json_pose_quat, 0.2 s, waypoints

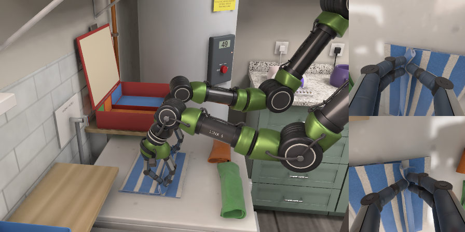R 625 -78 43, -19 0 -98, -98 1 19, 0, tips 0 -7 143, 12 8 145, -12 8 146. L 629 118 43, -19 0 -98, 98 -1 -19, 0, tips 0 7 143, 12 -9 146, -12 -9 145. Base. Camera 501 887 628, 11 -90 -42, -99 -13 1
{"right": {"position": [0.625, -0.078, 0.043], "rotation": [0.067, 0.701, -0.706, -0.067], "gripper": 0.000, "thumb": [0.000, -0.007, 0.143], "index": [0.012, 0.008, 0.145], "middle": [-0.012, 0.008, 0.146]}, "left": {"position": [0.629, 0.118, 0.043], "rotation": [0.065, -0.707, -0.701, 0.069], "gripper": 0.000, "thumb": [0.000, 0.007, 0.143], "index": [0.012, -0.009, 0.146], "middle": [-0.012, -0.009, 0.145]}, "base": [0.000, 0.000, 0.000]}

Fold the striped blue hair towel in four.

{"right": {"position": [0.625, -0.079, 0.037], "rotation": [0.057, 0.702, -0.707, -0.060], "thumb": [0.000, 0.003, 0.138], "index": [0.012, -0.001, 0.141], "middle": [-0.012, 0.000, 0.142]}, "left": {"position": [0.632, 0.118, 0.037], "rotation": [0.058, -0.708, -0.702, 0.059], "thumb": [0.000, -0.002, 0.139], "index": [0.012, 0.000, 0.142], "middle": [-0.012, -0.001, 0.142]}, "base": [0.000, 0.001, 0.000]}
